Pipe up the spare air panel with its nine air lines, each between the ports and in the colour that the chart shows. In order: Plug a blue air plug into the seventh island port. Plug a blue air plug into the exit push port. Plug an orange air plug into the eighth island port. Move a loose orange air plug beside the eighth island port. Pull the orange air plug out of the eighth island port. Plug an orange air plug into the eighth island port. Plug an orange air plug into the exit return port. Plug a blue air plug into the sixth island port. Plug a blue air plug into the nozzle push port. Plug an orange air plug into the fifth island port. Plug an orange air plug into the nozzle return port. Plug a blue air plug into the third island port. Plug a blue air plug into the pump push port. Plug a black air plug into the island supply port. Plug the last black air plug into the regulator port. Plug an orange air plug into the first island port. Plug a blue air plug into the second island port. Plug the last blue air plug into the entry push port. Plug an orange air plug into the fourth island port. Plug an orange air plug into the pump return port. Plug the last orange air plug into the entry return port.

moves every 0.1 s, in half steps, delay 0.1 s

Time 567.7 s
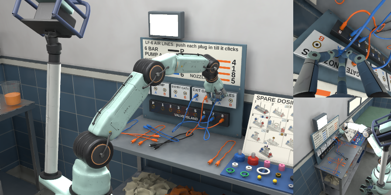C519 R584646676525584548411500546003t500481643i504503646m496502647e501588594

R507502507500498498500
R502502504t500527484m539478456
R500506498t500522487i464480463m537480461
R500506496t500523487m538480460
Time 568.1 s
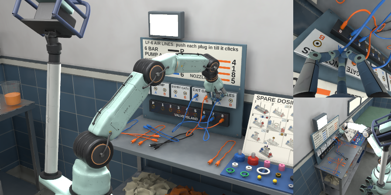C519 R584645677525584548411500545001t500484642i504502646m495501647e500588594

R499504494t500524486i464479461m538480458
Rt500524485i463479460m539480457
Rt500525484i463479459m540479456
hold
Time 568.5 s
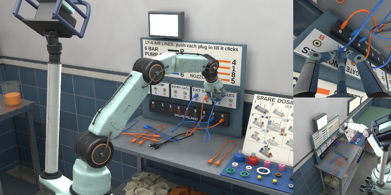C519 R584645676525583549411501545001t500484643i504502646m495500647e500587593

hold
Rt500493499i493496494m511497492
Rt500484499i502501500m498504500
Rt500486497
Rt500482499
Rt500495502m502502499
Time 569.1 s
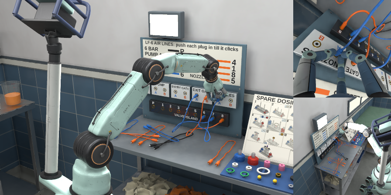C519 R584645676525584549411500545012t500472641i504504645m491502647e500587593

R500502500t500501504i503498500
Rt500506503i504496499
Ri504495498
Ri503494499
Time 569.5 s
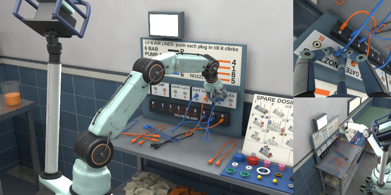C519 R584646676525584549411500545015t500469644i506504645m492503647e500587593

Rt500501500i502494499
Ri500494500
Ri498494501
R502498498i496495501
R497488488i495496500
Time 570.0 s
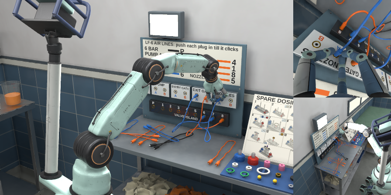C519 R584646676525584549411500545014t500471644i507502646m492504647e500587593

R490476477500504502500i494497499
R476466458499516512500i494499496
R464464443496532524500t500499502i499502498
R466474439493548533500t500498502i501503499
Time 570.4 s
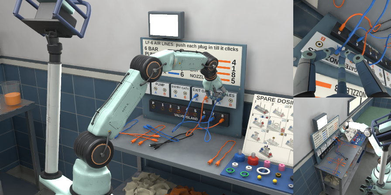C519 R580640669524585546415495553012t500471644i503500646m491504647e495580588

R472488443492558537500t500498502
R481506448490562539500
R487516449490566537500t500499500
R491526453487568533500t500499500
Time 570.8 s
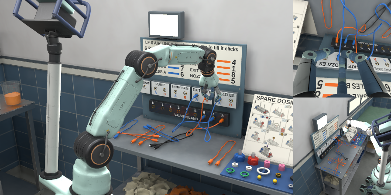C519 R574639656516593532449480584015t500469646i506502646m492505647e494578586

R494530456485568532500
R498532460485568528500
R500534460482570524500
R500534460480572522500
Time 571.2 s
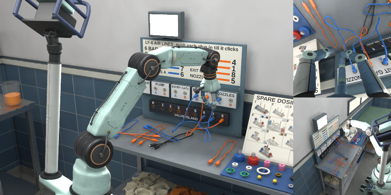C519 R573646646507598516502484599015t500468646i506502646m492505647e497582588

R498536462480572518500
R500538462477572514500
R500538462475572513500
R502538460473574509500
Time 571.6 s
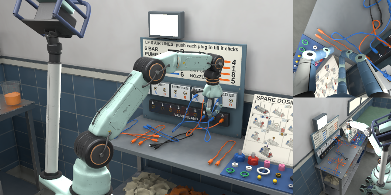C519 R572654637498600498554503584015t500468646i506502646m492505647e503588591

R500540460473572507500
R500542460470572503500
R500542460470570499500
R498542458467570495500
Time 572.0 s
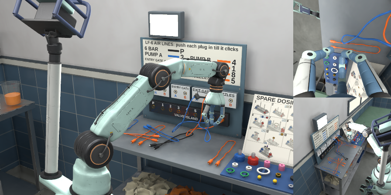C519 R572662628488597481589519542015t500468646i506502646m492505647e508595593

R496544456465570494500
R496546456465566490500
R496548456465564488500
R493552454462562486500
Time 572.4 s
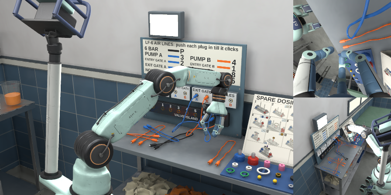C519 R571670619480592467598519494015t500468646i506502646m492505647e511600594

R494558456462560484500
R495568466466550485500
R496572476474536487500
R499558488485520491500
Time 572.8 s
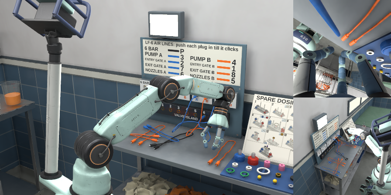C519 R570683610472584453587501450015t500468646i506502646m492505647e516608596

R500538496
R500518500
hold
R500500502
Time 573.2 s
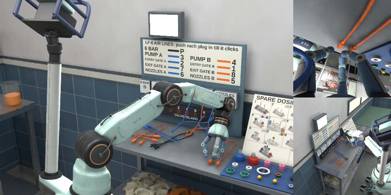C519 R569692609471582450582494443015t500468646i506502646m492505647e518613597

hold
R500500500
hold
R500502504
R503504510
R503508512
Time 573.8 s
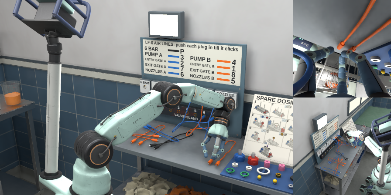C519 R570692609471582450582495443015t500468646i506502646m492505647e518614597

R503514506
R500518502
R498518500
R498518502
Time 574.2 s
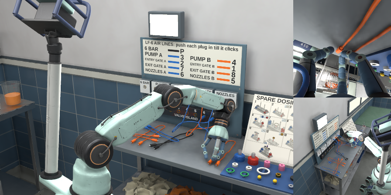C519 R570696610471582450582495443015t500468646i506502646m492505647e519617598

R498520500
R498518500
hold
Ri500501499
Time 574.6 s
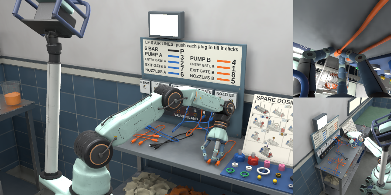C519 R569698611471582451582495443014t500469645i505502646m492505647e519618599

Rt500498502i500502499
Rt500498503
Ri500501500
R502512498t500496503
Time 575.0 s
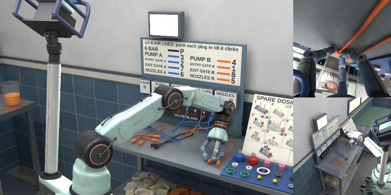C519 R569698611470582451582496443015t500470647i506504645m492505647e519618599

Rt500505500i499499501m505497499
Rt500506500
Ri498499501
Rt500506500i497499501
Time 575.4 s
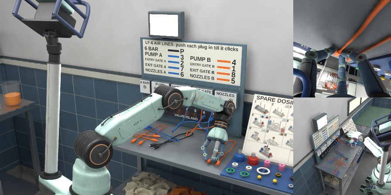C519 R569698611470582451582496443012t500472647i506503646m493503648e519618599

Rt500506500
Rt500506500
Rt500502499i498500499m504499498
Rt500515494i483491488m520490487
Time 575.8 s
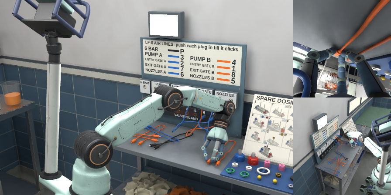C519 R569697611470582451582496443010t500474647i505502647m492503648e519618599

Rt500527485i469483471m534482470
Rt500535479i462479457m541478455
Rt500533480
Rm540480456
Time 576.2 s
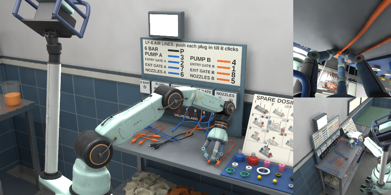C519 R569698611470582451582496443004t500479645i503502646m494501647e519618599

Ri464479459
R502500498t500531482
R500480500500500500500t500527485i466480465m538481462
R498448500500494502500
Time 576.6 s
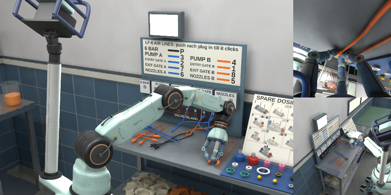C519 R570697611471582451582495443004t500480644i503503646m494501647e519617598

R496416498500480502500t500523488i469481470m535483468
R490406499500464502500t500521490i472483474m532484472
R482408504498446502500
R471422511498434502500
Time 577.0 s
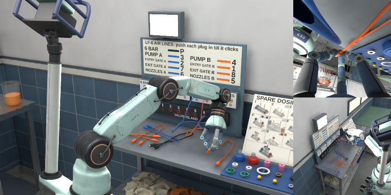C519 R568680610480582446592497461005t500479645i503502646m494501647e514607598

R460438518498428502500t500523488i470482471m534483469
R450452523498424502500t500522489i471483474m532484472
R443458528498422504500
R439462530498422504500t500525486i468481468m535482466
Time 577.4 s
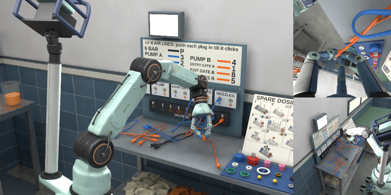C519 R558666615515581443597498523005t500479645i503502646m494501647e492582596

R437468531498424502500t500528484i466479463m538481461
R433474535500424502500t500531481i463478458m540479456
R430478541500426504500
R426480548498430502500
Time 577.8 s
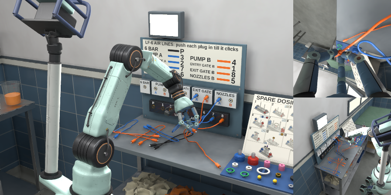C519 R547661622540581457574499567004t500480645i503503646m494501647e478571589

R423482556498436500500t500530482
R422486562498440500500
R422488566496440498500
R425490568494440497500
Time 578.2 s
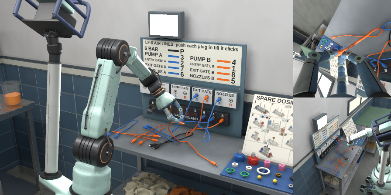C519 R531658635556580479534501594004t500480644i502503646m493501647e467564581

R429492568492438497500
R438494567490436497500
R449496568490432497500
R469500568488430497500
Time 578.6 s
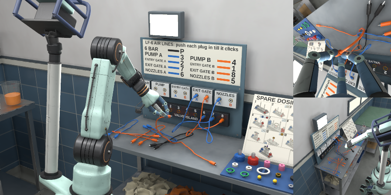C519 R515656652564577506480509598004t500480644i502503646m493501647e461561578

R495506565486428499500
R517514565486432499500
R529518567486436497500
R535522571486444497500
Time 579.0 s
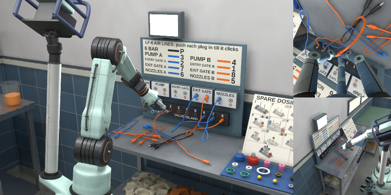C519 R517658668556578528435520574004t500480644i502503646m493501647e462563581

R540526574486450497500
R548534576488462497500
R558544578489476493500
R566554574491488491500
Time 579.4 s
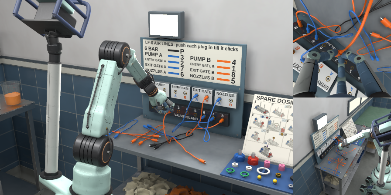C519 R526665684549580535418529550004t500480644i502503646m493501647e469570594

R577562563493496491500
R586554539495500492500
R595532508497500494500
R583514489
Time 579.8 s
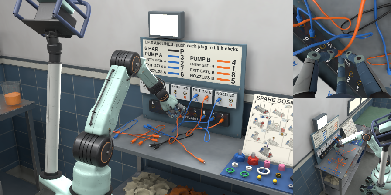C519 R543676693552579532418536545004t500480644i502503646m493501647e478582606

R557504484
R531502487t500528484i465479462m539480460
Rt500523488i470481471m534483469
Rt500521490i472482474m532484472
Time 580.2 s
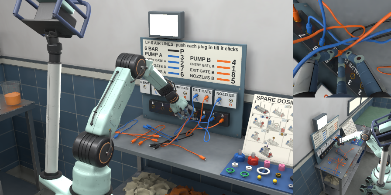C519 R551676691553579532419536546004t500480645i503503646m493501647e482584606

Rt500521489
hold
hold
R511500505498496502500
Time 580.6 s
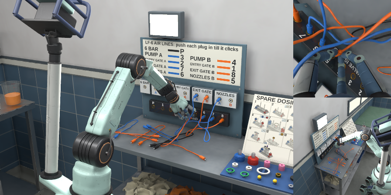C519 R551676691553578532419536546005t500479645i503503646m493501647e482584606

R519500510496494502500
R517500512496496502500
R511500511
R507500509
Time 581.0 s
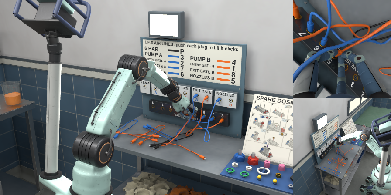C519 R554676693551580532417536543005t500479645i503503646m493501647e484586607

R507500509t500523488i470482471m534483469
R507502511t500526485i467480466m537482464
R507502511t500529483i464479461m539480459
R507502509t500530481i463478458m540479456
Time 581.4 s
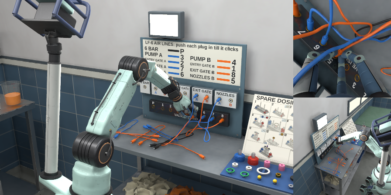C519 R555676694551580532417536543004t500480644i503503646m494501647e484587608

hold
Rt500529482
hold
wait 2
R507500505496498502500
